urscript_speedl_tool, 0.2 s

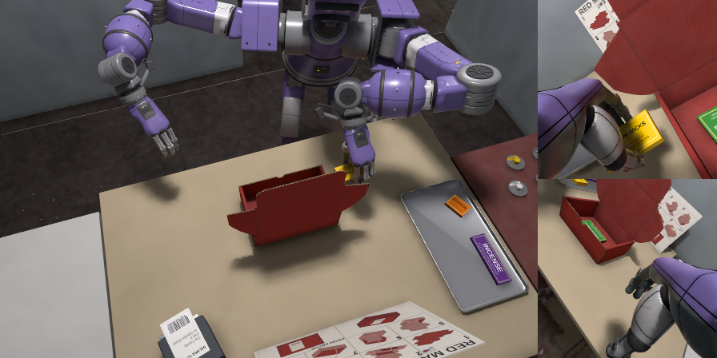R -305 916 683, 0 100 0, 65 0 -76, 75, tips 15 2 124, 21 91 125, 4 91 125, -13 93 122. L 209 957 600, 1 100 -3, -35 3 94, 44, tips 15 -14 124, 21 -73 126, 4 -73 125, -13 -73 122. Base. Camera 1889, -2 86 52, 100 2 0

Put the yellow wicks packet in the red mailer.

speedl(in_tool([0.000, 0.000, 0.000, 0.00, 0.00, 0.00]), a=5) # right
rq_move(56) # right
set_thumb([0.000, 0.000, 0.000]) # right
set_index([0.000, 0.000, 0.000]) # right
set_middle([0.000, 0.000, 0.000]) # right
set_ring([0.000, 0.000, 0.000]) # right
speedl(in_tool([0.257, 0.034, -0.011, 0.03, 0.02, 0.10]), a=5) # left
rq_move(176) # left
set_thumb([0.000, 0.000, 0.000]) # left
set_index([0.000, 0.000, 0.000]) # left
set_middle([0.000, 0.000, 0.000]) # left
set_ring([0.000, 0.000, 0.000]) # left
set_base([0.000, 0.000, 0.00])
